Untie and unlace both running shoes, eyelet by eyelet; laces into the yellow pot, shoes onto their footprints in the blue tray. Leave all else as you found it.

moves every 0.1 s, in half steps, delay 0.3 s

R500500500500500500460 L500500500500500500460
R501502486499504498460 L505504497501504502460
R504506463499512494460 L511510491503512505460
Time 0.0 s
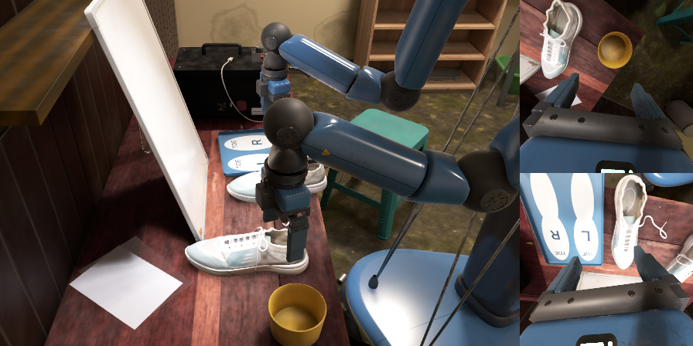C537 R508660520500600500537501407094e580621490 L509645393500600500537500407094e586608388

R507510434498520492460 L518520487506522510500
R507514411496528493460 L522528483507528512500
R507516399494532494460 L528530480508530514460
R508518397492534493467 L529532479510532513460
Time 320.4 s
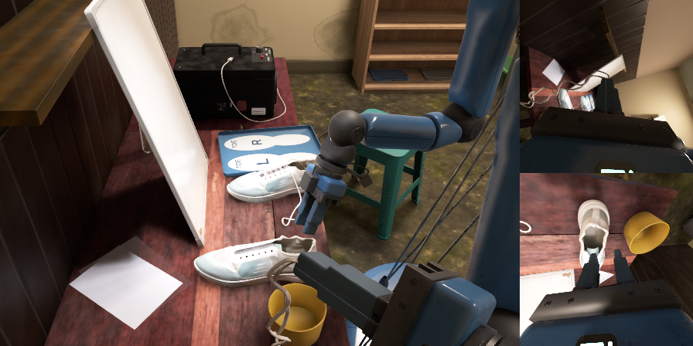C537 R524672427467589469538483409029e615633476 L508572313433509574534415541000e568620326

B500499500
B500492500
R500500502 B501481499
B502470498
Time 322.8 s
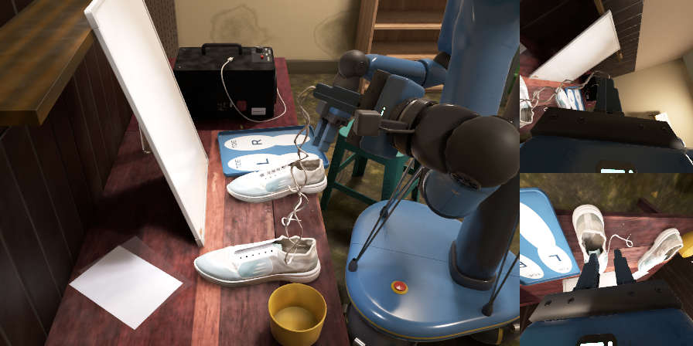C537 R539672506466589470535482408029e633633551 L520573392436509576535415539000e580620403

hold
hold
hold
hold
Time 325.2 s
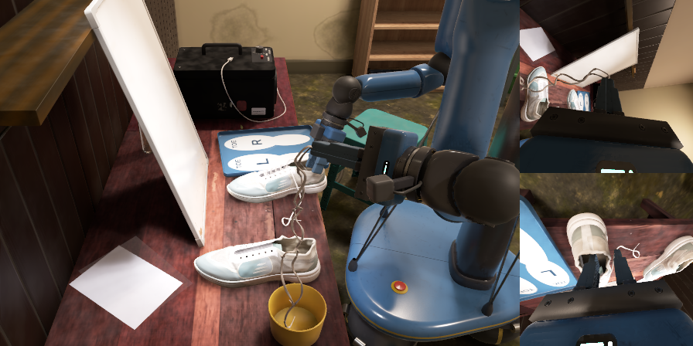C537 R536689503466589470534482408029e630633551 L519596385423520560512411545000e586626414

L501538502500492487500
L501520502
hold
hold
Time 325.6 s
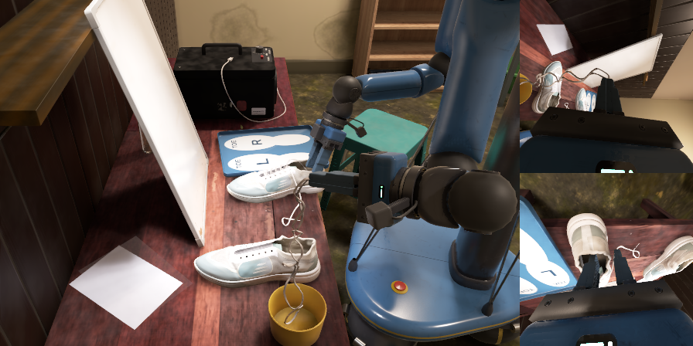C537 R537689503466589470534482408029e630633551 L519607385421529554497411545000e588629420

hold
hold
hold
hold
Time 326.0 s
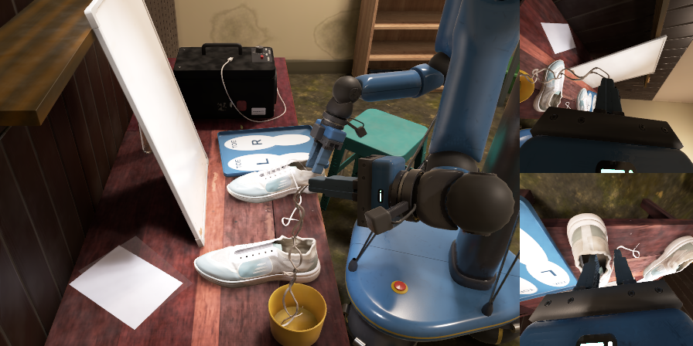C537 R537689503466589470534482408029e630633551 L519608385421530553497411545000e588629420

hold
hold
R494514495 L501512512496496493500
R489526491 L503528526492492486500
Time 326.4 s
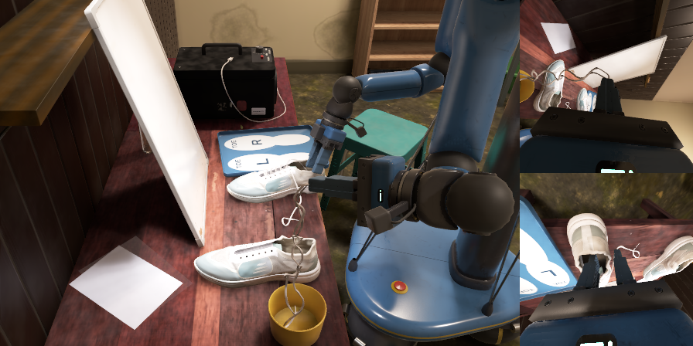C537 R537689503466589470534482408029e630633551 L519608385421530553497411545000e588629420

R489528491 L503542526488488481500
R490526493 L501552518484486475500
R494514495 L503556510483486472500
R499504498 L501558504483486470500
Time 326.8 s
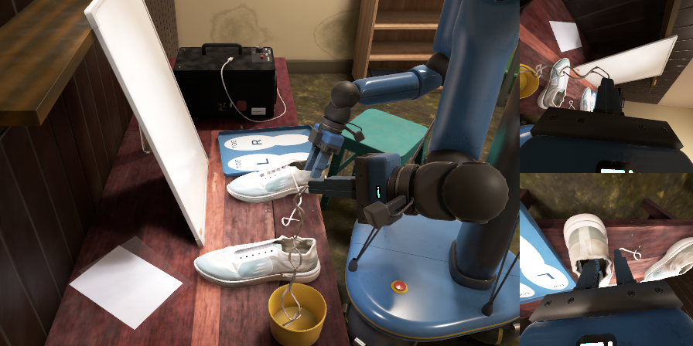C537 R535694502466589470534482408029e628633550 L520615389422543545483415551000e590630426

L501560502485488469500
L501558502485490469500
L501558504484490467500
L502558506484492467500
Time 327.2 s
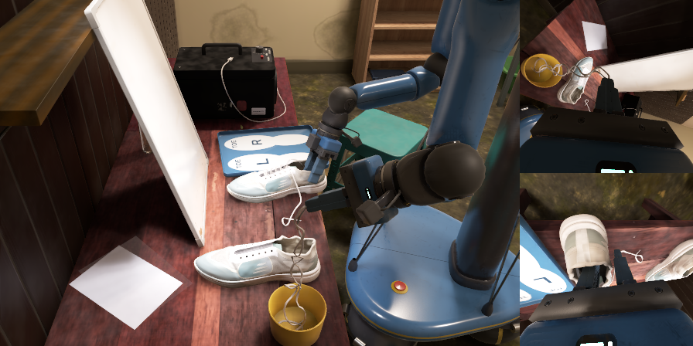C537 R534695501466589470534482408029e627633549 L520629391431565531459429557000e591632433

L502558506486494467500
L501558504486494467500
L501560504486494467500
L501560504488494466500
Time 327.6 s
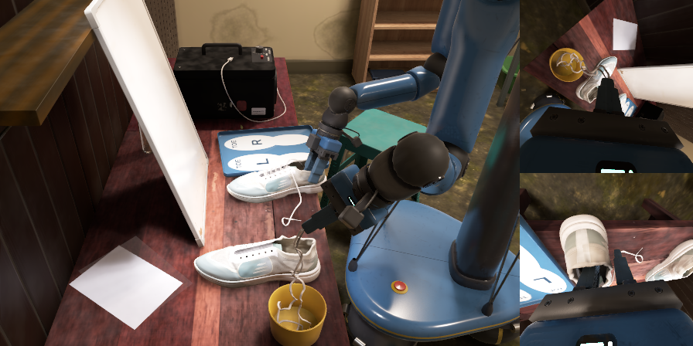C537 R534695501466589470534482408029e627633549 L520640392446582520442446561000e591632437

L501564502488494466500
L501566502488494466500
L501570502490494465500
L500572500490494467500
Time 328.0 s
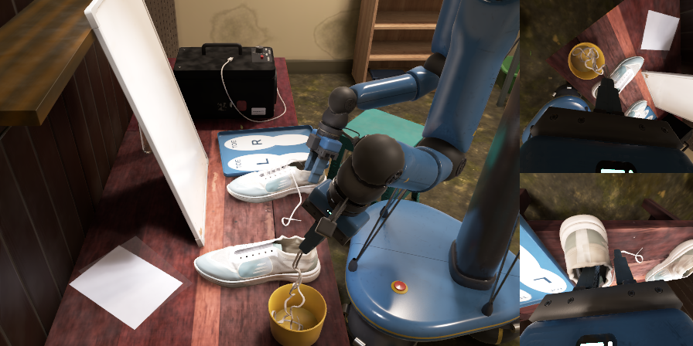C537 R534695501466589470534482408029e627633549 L520654392468594510428470563000e590632438

L500574500492496473500
L500574500494496479500
L502572499496498487500
L501572502498498492500
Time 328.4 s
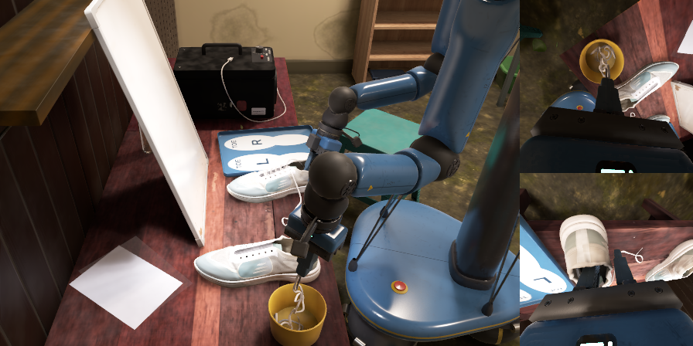C537 R534695501466589470534482408029e627633550 L520671392492600502421493561000e586632438

L501574502
L500572500
L500560500
L500546500
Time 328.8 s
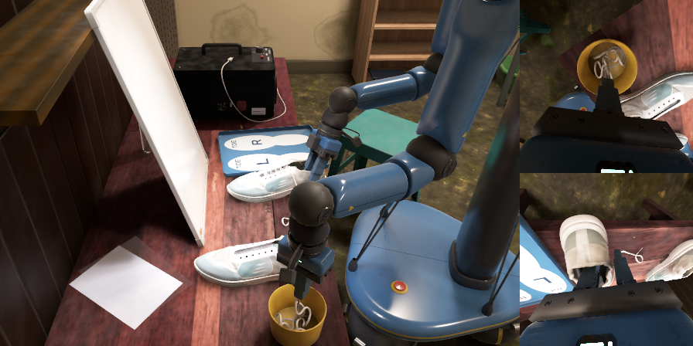C537 R534695501466589470534482408029e627633550 L520688393500600500420500560000e586632438

L500526500
hold
hold
hold
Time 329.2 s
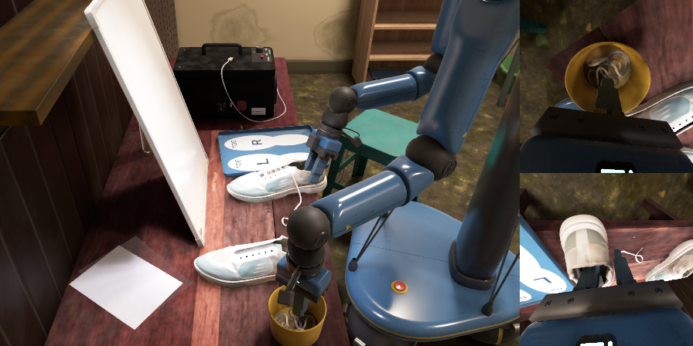C537 R534695501466589470534482408029e627633550 L520698392500600500420500560000e586632438

R500498500500500500471 L500500500500500500515
hold
R500500500 L500498500
hold
hold
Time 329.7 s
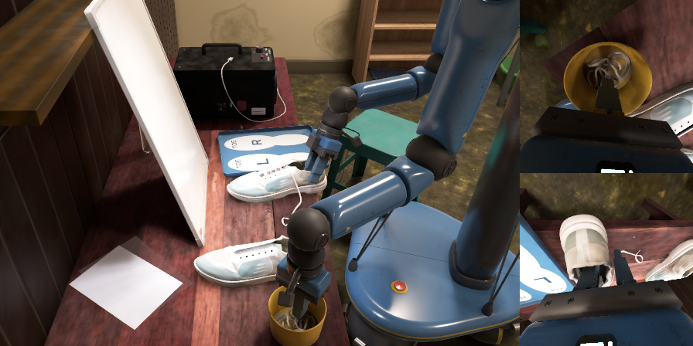C537 R534695501466589470534482408029e627633550 L520698392500600500420500560005e586632438

hold
hold
hold
hold
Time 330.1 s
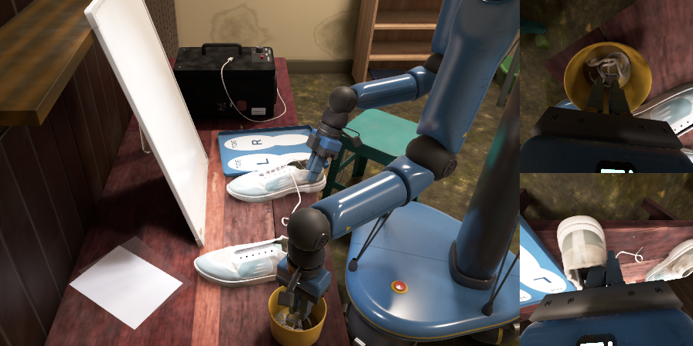C537 R534695501466589470534482408009e627633549 L520698393500600500420500560015e586632438

R500504500 L499476498500500500495
R500508500 L496450495
L494426493
L494410493
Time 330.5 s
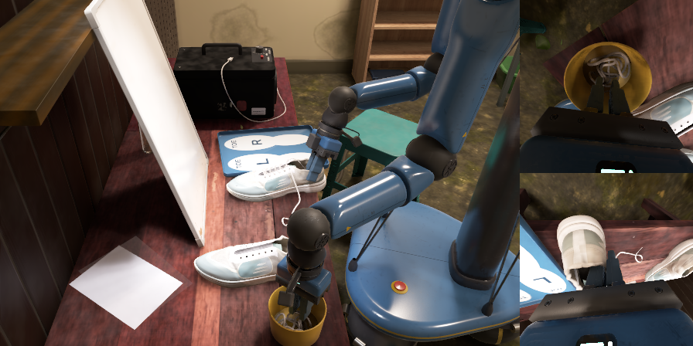C537 R534695501466589470534482408009e627633550 L520694392500600500420500560015e586632438

L494402502501502498500
L495406518504506499500
L497434553504512505500
L502464585503518510500
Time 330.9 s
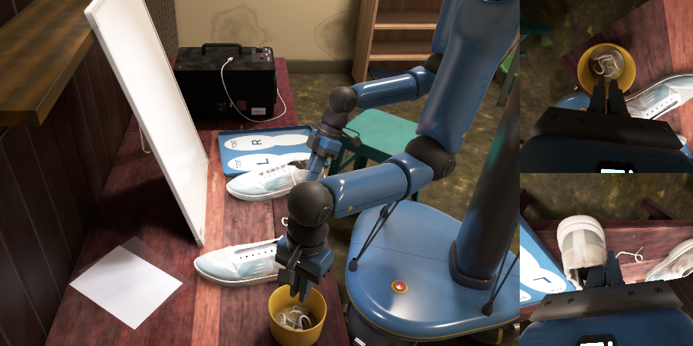C537 R534695501466589470534482408009e627633549 L519677392500600500420500560010e584631437

L506486600505520509500
L506498607508522506500
L506502607512522505500
L507504608516522504500
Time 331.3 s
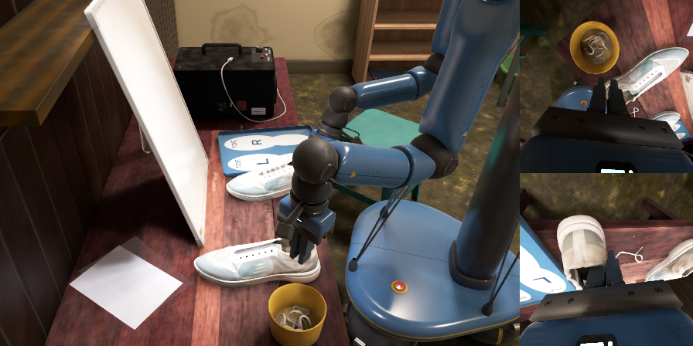C537 R534695501466589470534482408009e627633549 L519667408494600503428494569010e590633442

L507504608517522501500
L507502608516522499500
L507502608516522497500
L507504608518522497500
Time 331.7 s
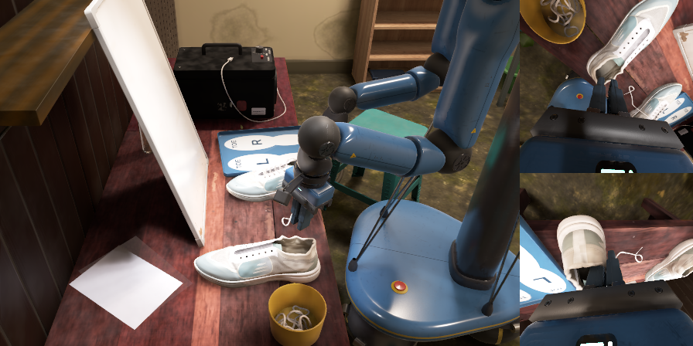C537 R534695501466589470534482408009e627633549 L521667435493599515443484580010e598633446

L507504608519522494500
L505504611519522492500
L505504609518522491500
L507506608519520488500
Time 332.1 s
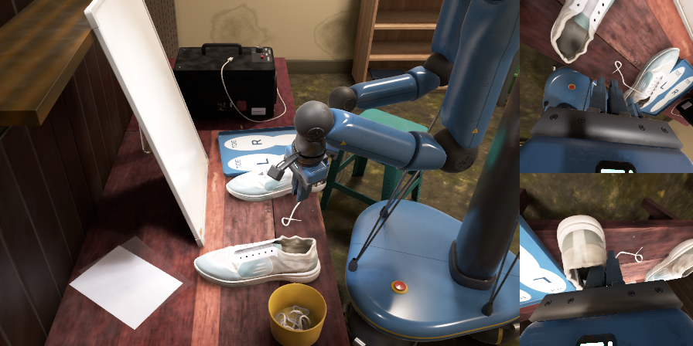C537 R534695501466589470534482408009e627633549 L523668455499597526455476586010e600633447

L503512603519514480500
L501520596519508474500
L499524584518504468500
L498526571515504466500
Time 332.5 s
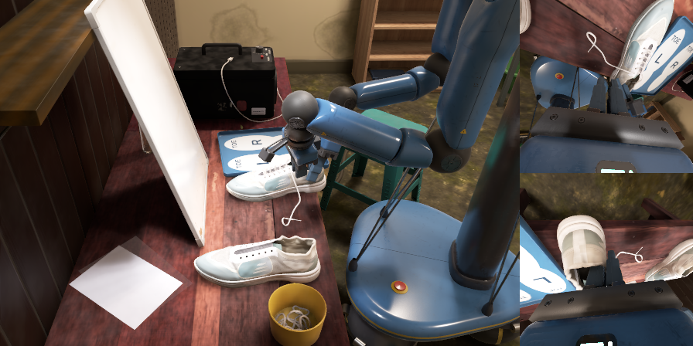C537 R534695501466589470534482408009e627633549 L524669479513592538464469588010e594633447

L498524563511504468500
L498522557509502468500
L499516546507502475500
L499512534506502484500
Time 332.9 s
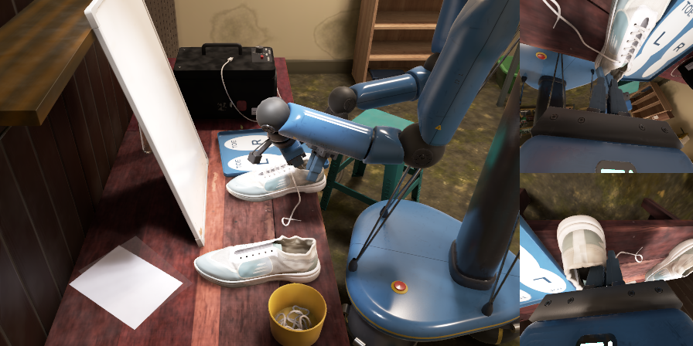C537 R534695501466589470534482408009e627633549 L524675495536581546460469586010e581631450

L499506517504500493500
hold
hold
hold
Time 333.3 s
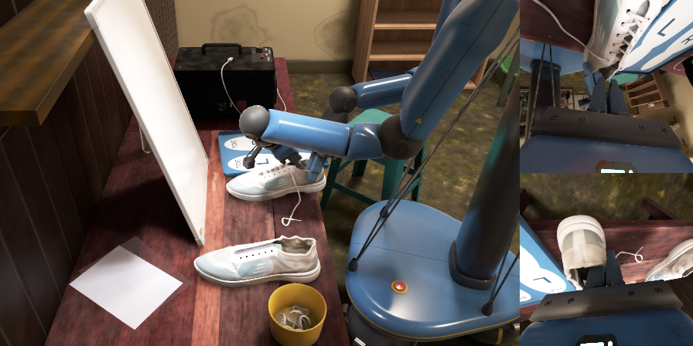C537 R534695501466589470534482408009e627633549 L524677503547573549457471585010e573629453

hold
L495520504
L489538505
L488536503502500499500
L489526499
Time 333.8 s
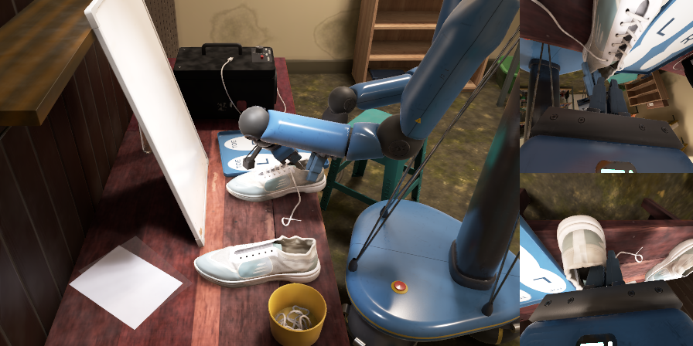C537 R534695501466589470534482408009e627633549 L523679503547573549457471585010e572629453

L486518496
L484514496
L482510495
L480506495
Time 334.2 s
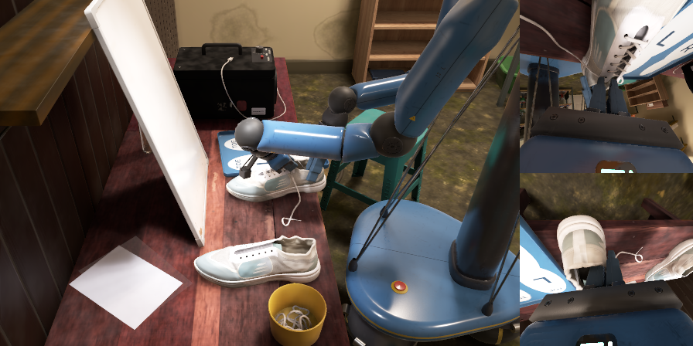C537 R534695501466589470534482408009e627633549 L520686503547573550457470585010e569628454

L487506498
L496508499
hold
hold
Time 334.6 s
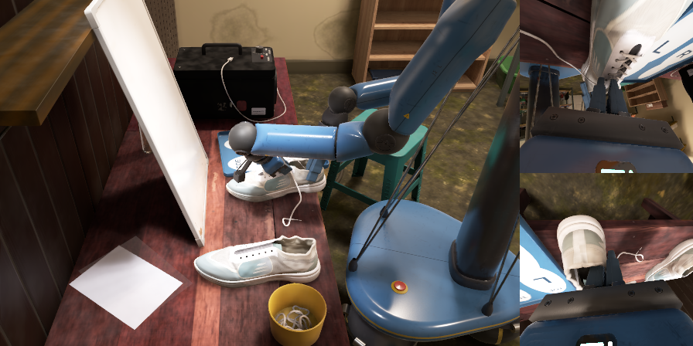C537 R534695501466589470534482408009e627633549 L517687503547572550457470585010e565627454

L498506501
L498506501498500501490
hold
hold
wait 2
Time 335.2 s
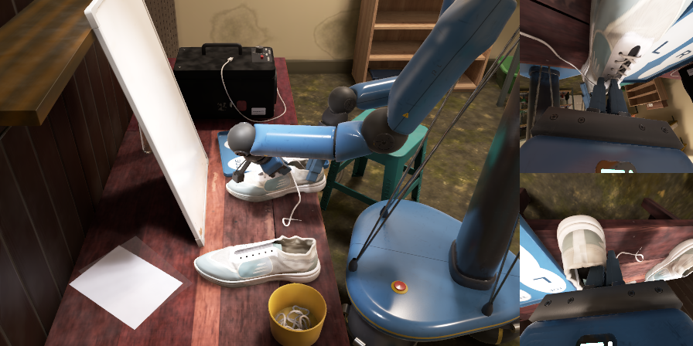C537 R534695501466589470534482408009e627633549 L517687503548572550457470585010e565627454

hold
L501502504
L500488513
L498480521
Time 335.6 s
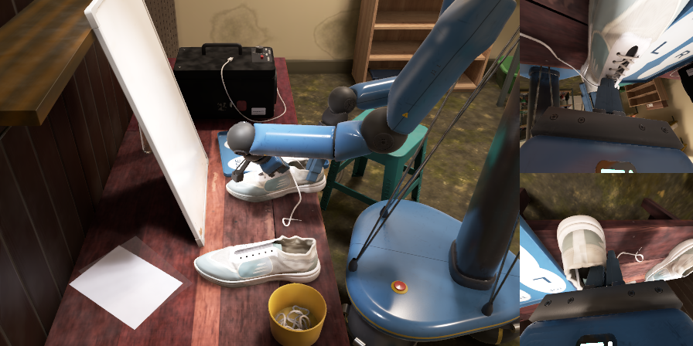C537 R534695501466589470535482408009e627633549 L517687503547573550457469585000e565626455

L496482528
L495490526
hold
L497498503
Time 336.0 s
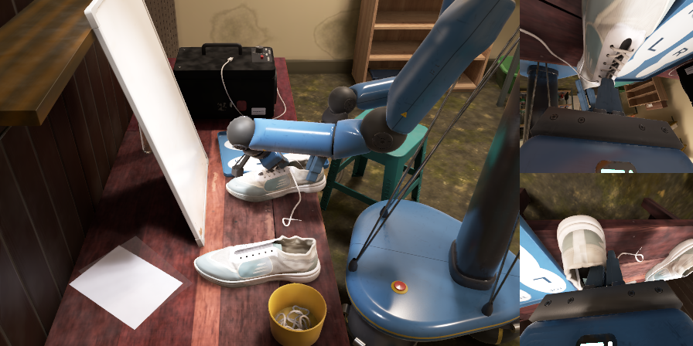C537 R534695501466589470534482408009e627633549 L516684508547573549457470585000e564626456

hold
hold
hold
hold
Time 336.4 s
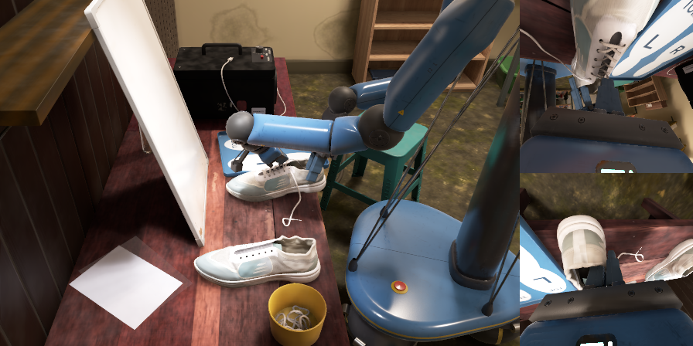C537 R534695501466589470534482408009e627633549 L516683509547573549457470585000e563626457

L500502500500500500510
hold
L500500500
hold
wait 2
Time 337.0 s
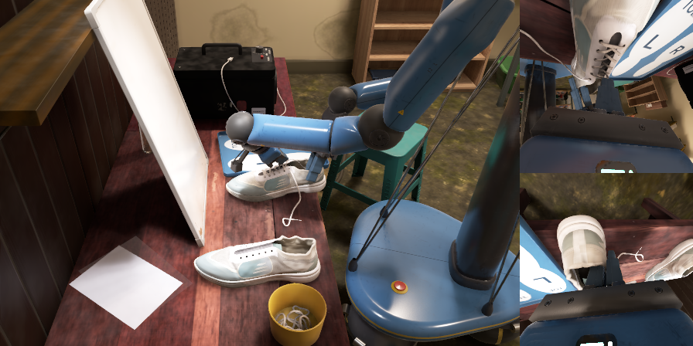C537 R534695501466589470534482408009e627633549 L516684509547573549457470585005e563626457

hold
L508486498
L519470492
L528486481
L532516474
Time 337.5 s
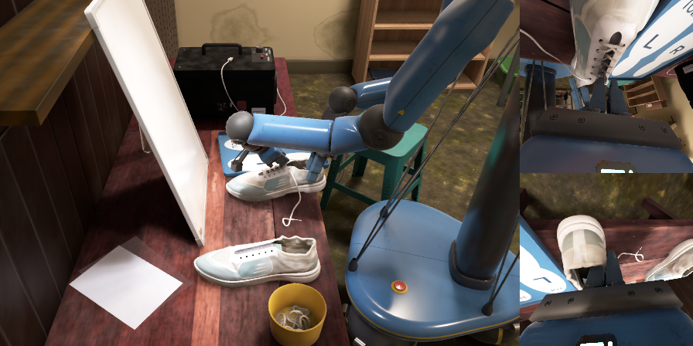C537 R534695501466589470534482408009e627633549 L517682508547573550457470585010e564626456

L519528478
L499524490
L489518497
L484514496
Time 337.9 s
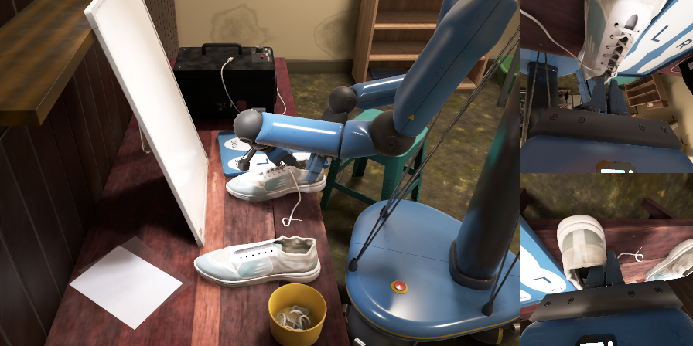C537 R534695501466589470534482408009e627633549 L522683504547573550457470585010e571629454

L482510495
L480508495
L487506498
L494506500
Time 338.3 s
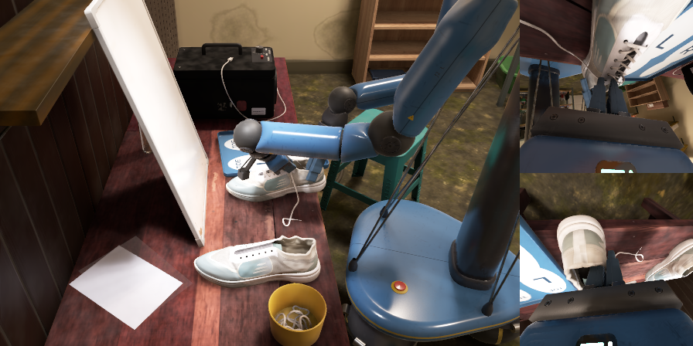C537 R534695501466589470534482408009e627633549 L520686503547573550457470585010e567627454

hold
hold
L500504500500498500490
hold
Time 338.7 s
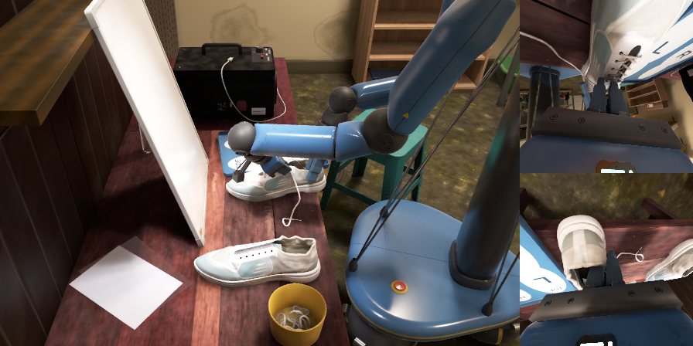C537 R534695501466589470534482408009e627633549 L517687502547573550457470585010e565627455

hold
hold
hold
L498496507
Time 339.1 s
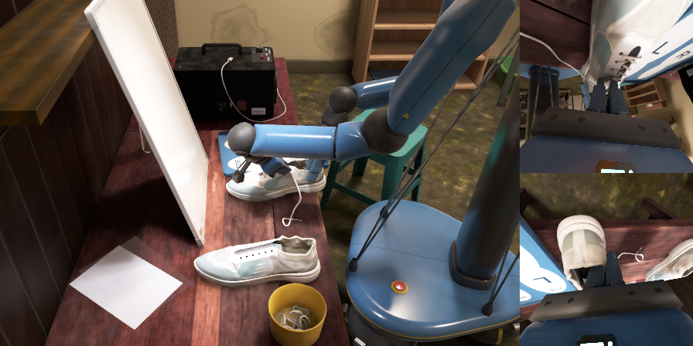C537 R534695501466589470534482408009e627633549 L517687503547573550456469585001e565627454

L494484514
L481480526
L467486537
L465494537
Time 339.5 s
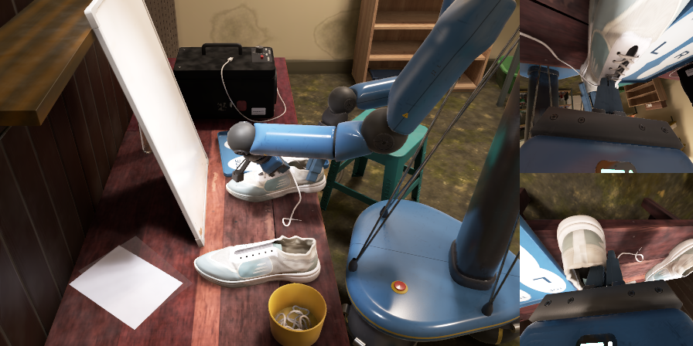C537 R534695501466589470534482408009e627633549 L516685505547573550456470585000e564626455

L473496529
L486498515
hold
hold
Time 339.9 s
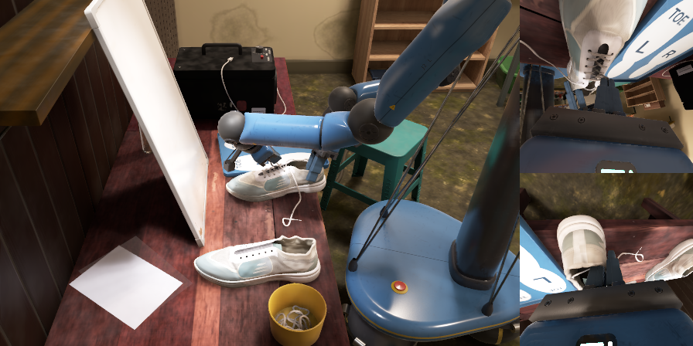C537 R534695501466589470534482408009e627633549 L510684511547573550456470585000e556622459

L498500501500500500519
hold
hold
hold
hold
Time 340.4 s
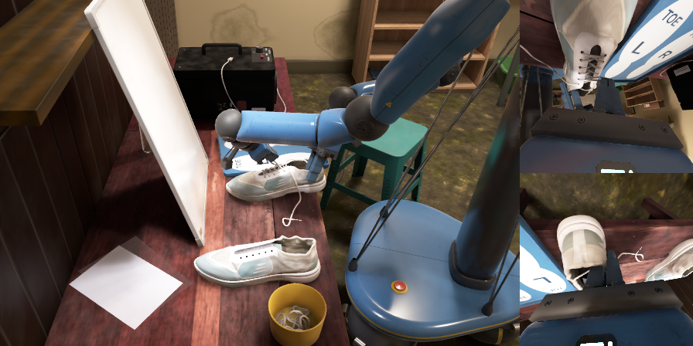C537 R534695501466589470534482408009e627633549 L509684512547573550456470585000e555622459

hold
L502498499
L502480501
L506460500
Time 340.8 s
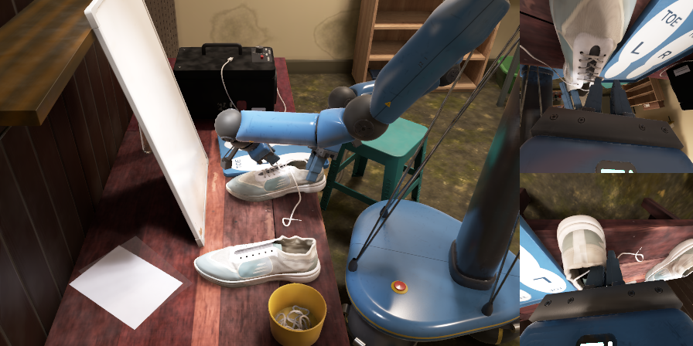C537 R534695501466589470534482408009e627633549 L509684512547573550456470585019e555622459

L531470485
L561496466
L564508461
L549508469
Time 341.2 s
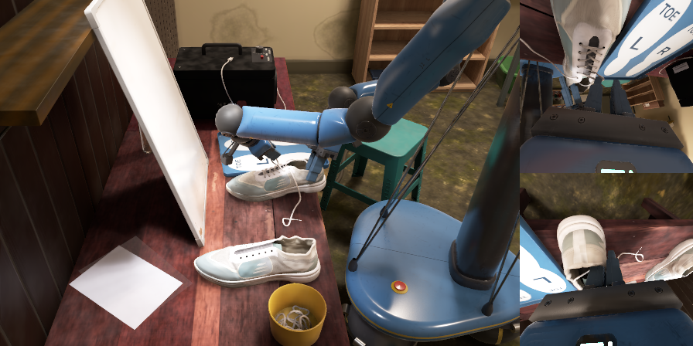C537 R534695501466589470534482408009e627633549 L511678512547573550457470585019e560624458

L527506484
L509504495
hold
hold
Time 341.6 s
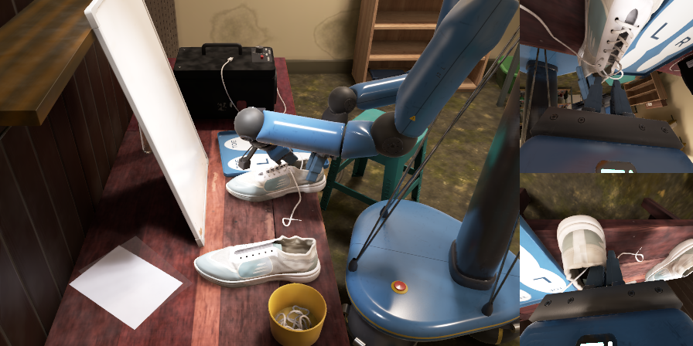C537 R534695501466589470534482408009e627633549 L523679504547573550456470585019e572629453

hold
hold
L496516499500500500491
L493530498
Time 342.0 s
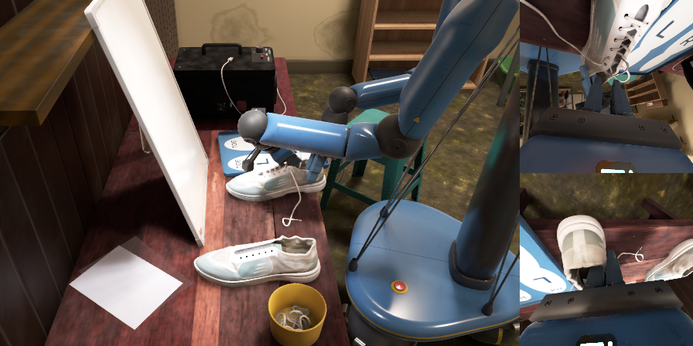C537 R534695501466589470534482408009e627633549 L523679504547573550456470585019e572629453

L491528496
L489520497
L487514498
L484510496
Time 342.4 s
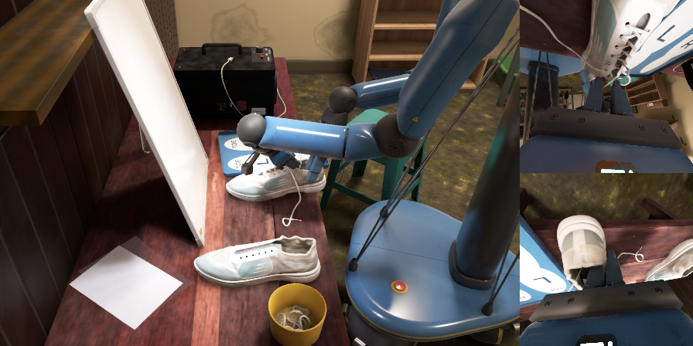C537 R534695501466589470534482408009e627633549 L522684504547572550456470585010e570629454

L482506495
L482506495
L489506497
L496506499
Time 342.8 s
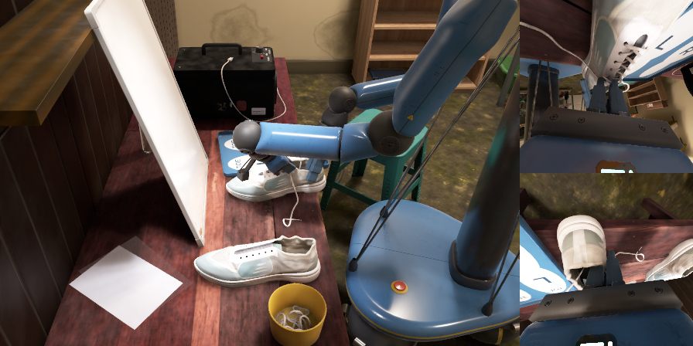C537 R534695501466589470534482408009e627633549 L519686503547573550456470585010e567627454

hold
hold
hold
hold
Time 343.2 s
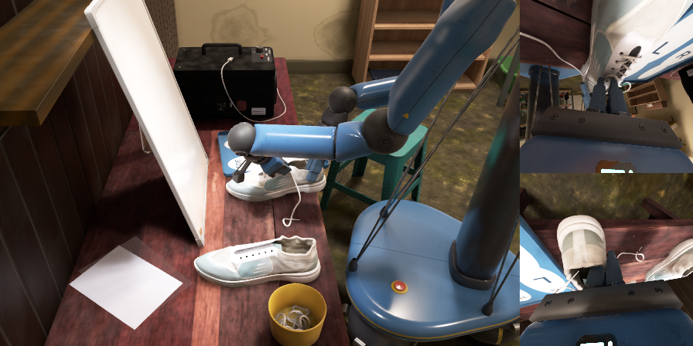C537 R534695501466589470534482408009e627633549 L517687502547572550457470585010e565627454

hold
hold
hold
hold
